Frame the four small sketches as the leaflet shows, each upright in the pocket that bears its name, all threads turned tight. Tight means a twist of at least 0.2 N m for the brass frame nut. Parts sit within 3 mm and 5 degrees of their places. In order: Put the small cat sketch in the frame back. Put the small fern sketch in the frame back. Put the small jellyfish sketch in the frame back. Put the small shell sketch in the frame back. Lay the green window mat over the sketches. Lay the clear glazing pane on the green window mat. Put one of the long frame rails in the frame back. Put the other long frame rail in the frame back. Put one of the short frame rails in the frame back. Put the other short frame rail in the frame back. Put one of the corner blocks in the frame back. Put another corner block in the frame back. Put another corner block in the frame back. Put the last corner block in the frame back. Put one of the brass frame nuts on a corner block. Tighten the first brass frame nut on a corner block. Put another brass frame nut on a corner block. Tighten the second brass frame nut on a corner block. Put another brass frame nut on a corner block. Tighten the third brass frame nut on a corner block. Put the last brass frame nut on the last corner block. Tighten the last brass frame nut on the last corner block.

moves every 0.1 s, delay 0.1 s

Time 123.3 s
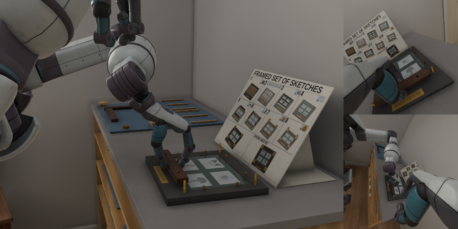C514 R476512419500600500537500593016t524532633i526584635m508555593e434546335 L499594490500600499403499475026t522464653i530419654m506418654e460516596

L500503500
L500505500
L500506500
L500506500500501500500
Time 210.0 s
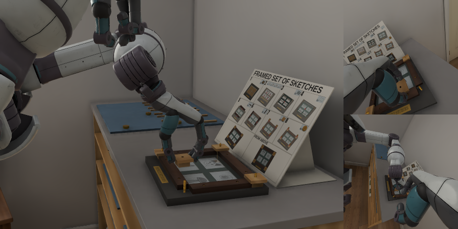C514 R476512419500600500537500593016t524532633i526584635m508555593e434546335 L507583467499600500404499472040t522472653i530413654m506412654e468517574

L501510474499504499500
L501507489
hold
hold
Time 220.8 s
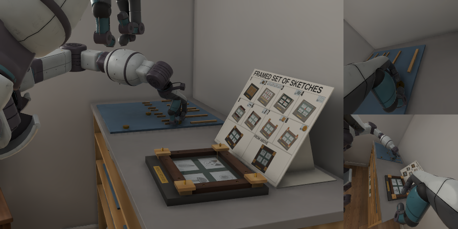C514 R476512419500600500537500593016t524532633i526584635m508555593e433545334 L506605630501600500454501411008t525464632i527424634m509446587e391539660

Lm500500496
Lm500500496
L500502500m500500496
hold
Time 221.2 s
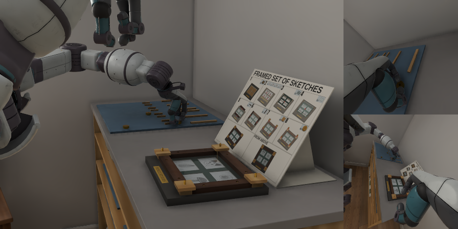C514 R476512419500600500537500593016t524532633i526584635m508555593e433545334 L506605630501600500454501411008t525463632i526424635m509446582e391539660

Lm500499497
hold
hold
L500489500m500499499
L500475500
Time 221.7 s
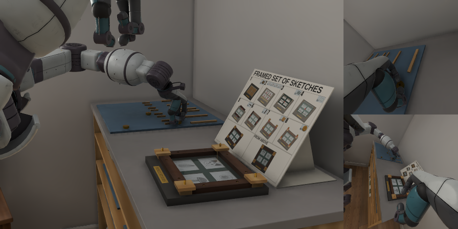C514 R476512419500600500537500593016t524532633i526584635m508555593e433545334 L506604630501600500454501411009t525463633i526424635m509445579e391538660

L500459496e500482498
L499452488e502478496
L499458470e512479493
L498475452e523487490
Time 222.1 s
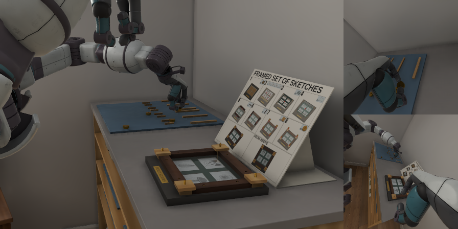C514 R475512419500600500537500593016t524532633i526584635m508555593e433545334 L505586624502600500454501411009t525464633i526425635m509444578e393531659

L499489442e532490486
L500498439e537492483
L503501439e540491480
L506501439e544492476
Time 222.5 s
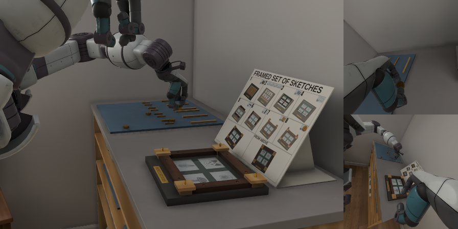C514 R476512419500600500537500593016t524532633i526584635m508555593e433545335 L505583599502600501454501411009t525464633i526425635m509444578e407527652

L511500439e545481470
L515500440e546476464
L518500441e545478461
L521500442e543476457
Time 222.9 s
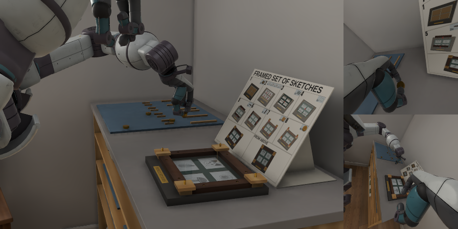C514 R476512419500600500537500593016t524532633i526584635m508555593e433545335 L511583573501600501454501411009t525464633i526425635m509444578e427518638

L523500443e542482455
L525499444e540490455
L526499445e539498454
L527500446e535496453
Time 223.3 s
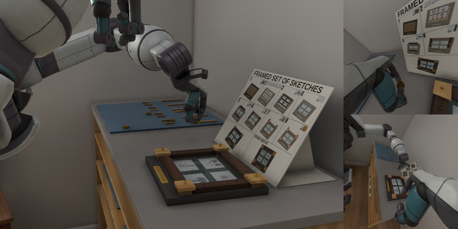C514 R476512419500600500537500593016t524532633i526584635m508555593e433545335 L522583549500600501455501411009t525464633i526425635m509444578e445513618

L527500446e530486448
L526499445e527485445
L526499444e526496447
L525500445e525503447
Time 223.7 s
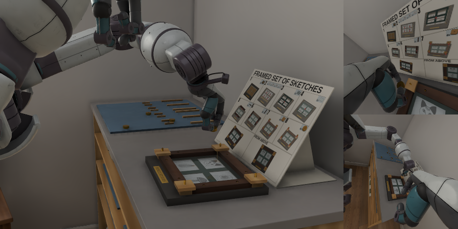C514 R476512419500600500537500593016t524532633i526584635m508555593e433545335 L534583525500600501455501411009t525464633i526425635m509444578e458509594

L524501445t499496498i501508496
L523500444500501498500e524526452
L521500443e523531450
L520501443500500499500
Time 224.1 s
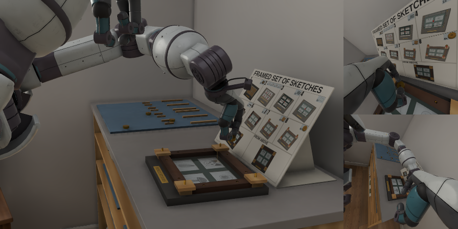C514 R476512419500600500537500593016t524532633i526584635m508555593e433545335 L544583501500600501454501411009t524464633i527425635m509444578e469518571

L518501443
L516503445e507509443
L513511455e505511451
L510519467e503515465
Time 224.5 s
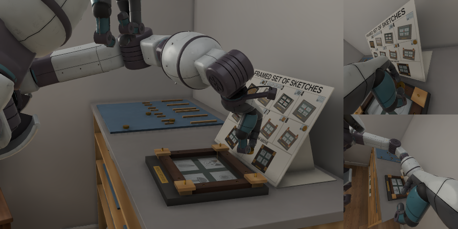C514 R476512419500600500537500593016t524532633i526584635m508555593e433545334 L551585478500600501454501411009t524464633i527425635m509444578e473523547

L506525483e503516482
L503524495e503518496
L501515500499500500500e503516502
Le501506502
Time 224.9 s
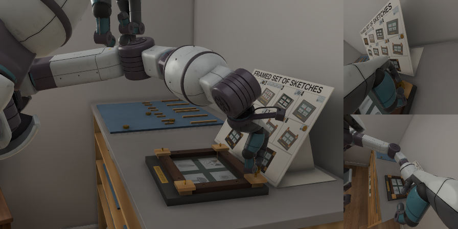C514 R476512419500600500537500593016t524532633i526584635m508555593e433545335 L553594473500600501454501411009t524464633i527425635m509444578e474530542

hold
hold
hold
hold
L501503500
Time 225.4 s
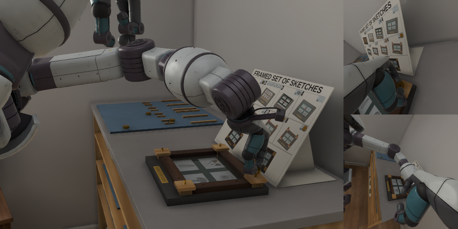C514 R476512419500600500537500593016t524532633i526584635m508555593e433545334 L553594473500600500454500411009t524464633i527425635m509444578e474530542

L501505500
L500500500
hold
hold
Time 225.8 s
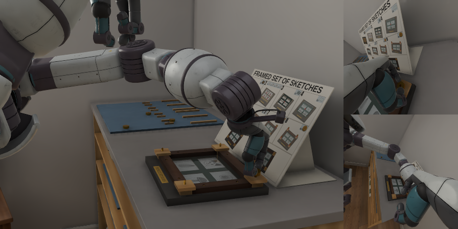C514 R476512419500600500537500593016t524532633i526584635m508555593e433545334 L553594473500600500454500411009t524464633i527425635m509444578e474530542

hold
hold
hold
L501500501
hold
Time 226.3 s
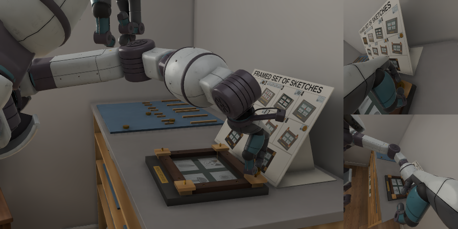C514 R476512419500600500537500593016t524532633i526584635m508555593e433545334 L553594473500600500454500411009t524464633i527425635m509444578e474530542

L501501501
L501503501
L501504501
L501504501
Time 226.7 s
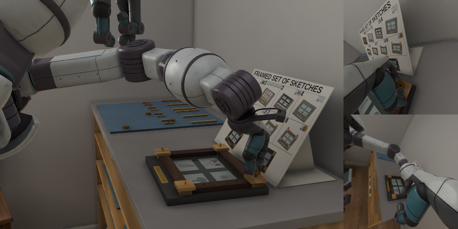C514 R476512419500600500537500593016t524532633i526584635m508555593e433545334 L553595473500600500454500411009t524464633i527426635m509444578e474531542

L500504501
L500503501
L500500501
hold
hold
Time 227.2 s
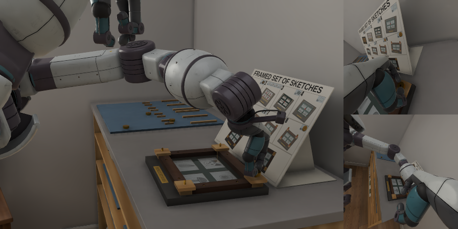C514 R476512419500600500537500593016t524532633i526584635m508555593e433545334 L553595473500600500454500411009t524464633i527425635m509444578e474531542

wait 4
L500498501
hold
L500500501
L500502501
L500503501
L500500500
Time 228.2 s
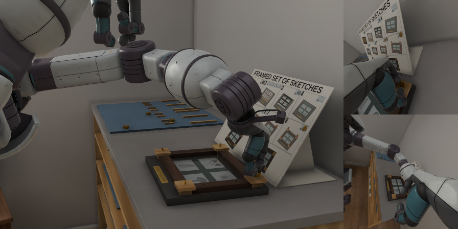C514 R476512419500600500537500593016t524532633i526584635m508555593e433545334 L553595473500600500454500411009t524464633i527426635m509444578e474531542

L500500501
hold
hold
hold
hold
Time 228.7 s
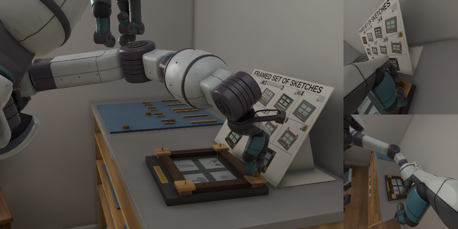C514 R476512419500600500537500593016t524532633i526584635m508555593e433545334 L553595473500600500454500411009t524464633i527426635m509444578e474531542

hold
L500499501
L500498502
L500499502
L500500502
L500502501
L500504501
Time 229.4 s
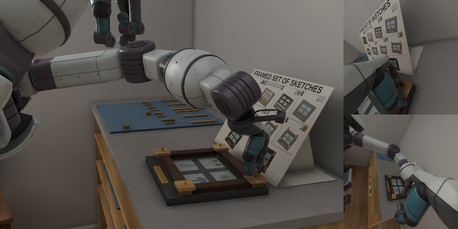C514 R476512419500600500537500593016t524532633i526584635m508555593e433545334 L553595474500600500454500411009t524464634i527426635m509444578e474531542

L500500500
L500500501
hold
hold
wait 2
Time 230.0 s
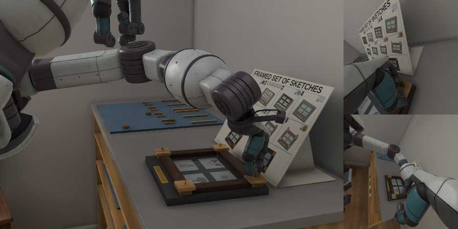C514 R476512419500600500537500593016t524532633i526584635m508555593e433545334 L553595474500600500454500411009t524464634i527426635m509444578e474531542

hold
L500499502
L500498502
L500499502
L500501502
L500502502
L500504502
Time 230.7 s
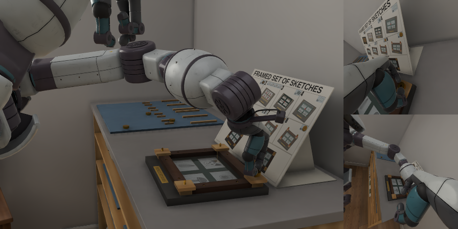C514 R476512419500600500537500593016t524532633i526584635m508555593e433545334 L553595474500600500454500411009t525464634i527426635m509444578e474531542

L500500500t500494497i501505497
L501500501
hold
hold
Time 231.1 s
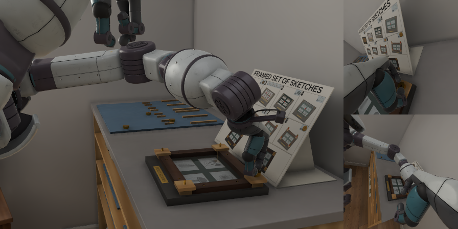C514 R476512419500600500537500593016t524532633i526584635m508555593e433545334 L553595474500600500454500411009t525464634i527426635m509444578e474531542

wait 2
L500500502
L501499503
L501498503
L501499503
L500501502
L500500501
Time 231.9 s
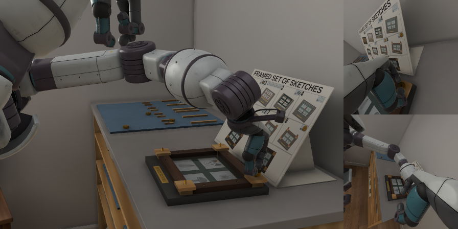C514 R476512419500600500537500593016t524532633i526584635m508555593e433545334 L553595474500600500454500411009t525464634i527426634m509444578e474531543

hold
hold
hold
hold
hold
L500500500
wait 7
Lt499496498i500503499
Lt500499500i500501500
Lt500501500i500499500
hold
Lt500502500i500498500
Lt500503500i499494500m500501505
Lt500505500i499491501m500502509
Lt499502500m500502509
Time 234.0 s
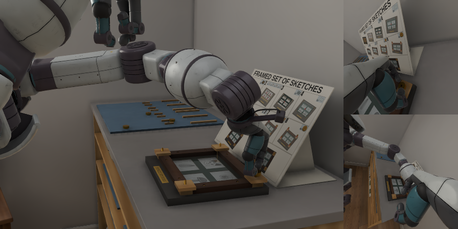C514 R476512419500600500537500593016t524532633i526584635m508555593e433545334 L553595474500600500454500411015t525468634i526420635m509446583e474531543

Lt499500500m500500508
Lm500499505
Lm500499504
L500500498501501500500
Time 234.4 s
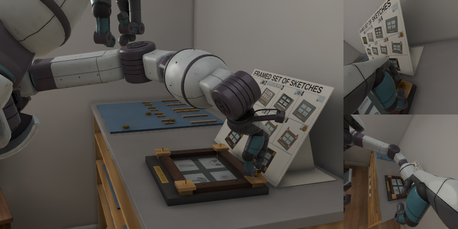C514 R476512419500600500537500593016t524532633i526584635m508555593e433545334 L553595474500600500454500411017t524468634i526416635m509446592e474531543

L499500497
L499502497501501499500
L500504499
L500505500
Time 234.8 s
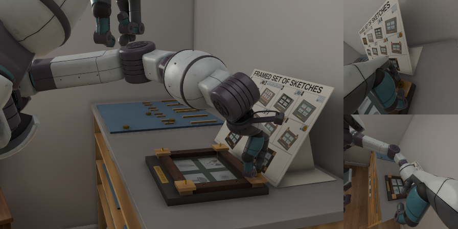C514 R476512419500600500537500593016t524532633i526584635m508555593e433545334 L553595473501600502453502412017t524468634i526416635m509446593e474532542

L500504501
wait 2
Lt500499500
L500501500t500496500i500504500
L501502500t500492499i500507500
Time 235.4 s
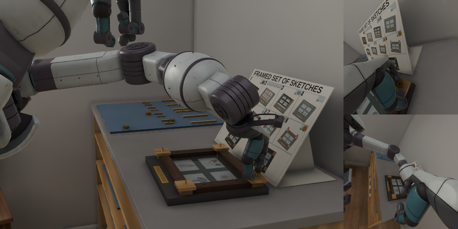C514 R476512419500600500537500593016t524532633i526584635m508555593e433545334 L553596473501600502453502412017t524468634i526416635m509446593e474532542

Lt500490500i500505500
L500501499t500495500i501505500
Lt500503499i500501499
Lt501501498i501505498m500500498
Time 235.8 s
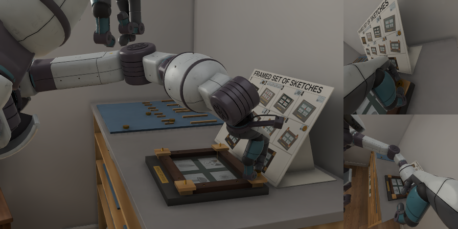C514 R476512419500600500537500593016t524532633i526584635m508555593e433545334 L553597473501600502453502412008t524462634i526421636m509446593e475533542

Lt501497497i501508496m500501496
L500500500t501494498
L500499500500502500500t501492497i501508497m500500496
L500500500500513500500m500500496
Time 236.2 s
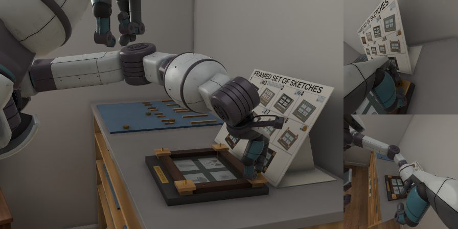C514 R476512419500600500537500593016t524532633i526584635m508555593e433545334 L553597473501600502453502412008t524463632i526424635m509447589e475533542

L500500500499526501500t501493498m500500496e501506533
L500500500499538501500m500500496e500510547
L501501500499547501500i502509497m500500496e498518556
L501501500499551500500
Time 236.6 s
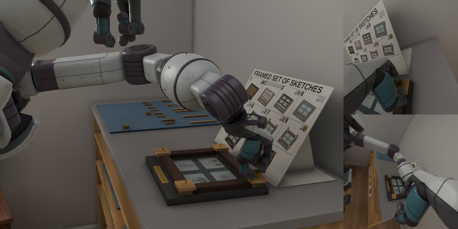C514 R476512420500600500537500593016t524532633i526584635m508555593e433545334 L553597473501600501420501440008t524462633i526423635m509446584e474536560

L501501500498551500500m500499497
L500501499498550500500e491510548
L500501499498548500500
L500501498498544500500i501509496m500499498
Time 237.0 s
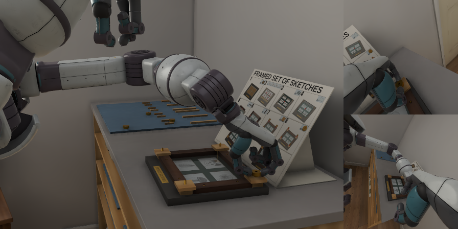C514 R476512420500600500537500593016t524532633i526584635m508555593e432545334 L554597474501600501401501510008t524462633i527423636m509445580e471541580

L500501498498541501500e494514521
L500501498498539501500e496498512
L500500499498536500500e499498505
L500500499499534500500
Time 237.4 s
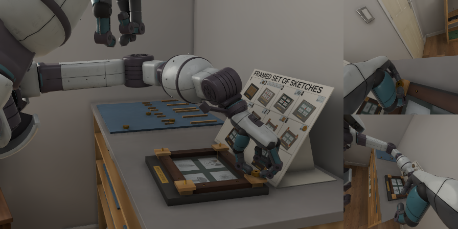C514 R476512419500600500537500593016t524532633i526584635m508555593e432545334 L554597473501600499424502565008t524462633i526423635m509444578e469542585

L500501499499533501500
L499501498499535501500
L499500498499536501500e507523475
L499500498500537501500
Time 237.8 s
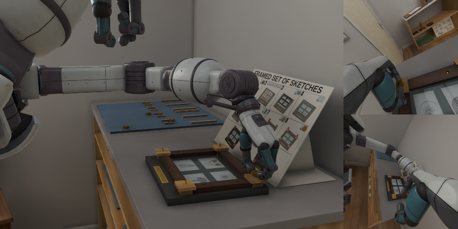C514 R476512419500600500537500593016t524532633i526584635m508555593e433545334 L555596472501600498465503594008t524462633i526423635m509444578e471553578

L499501498500540501500
L499501498500543501500e510500442
L499501498500540500500e509483441
L499500499501533500500t501495498i501507497e505477444
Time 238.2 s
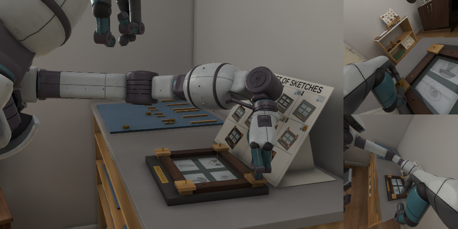C514 R476512419500600500537500593016t524532633i526584635m508555593e433545334 L555597472499600496524504597009t524463633i527424635m509444578e475553557

L499499500502519500500t500498499i500502499
L500499500502507500500t500499500i500499500
Lt500500499
Lt500501500i500499500
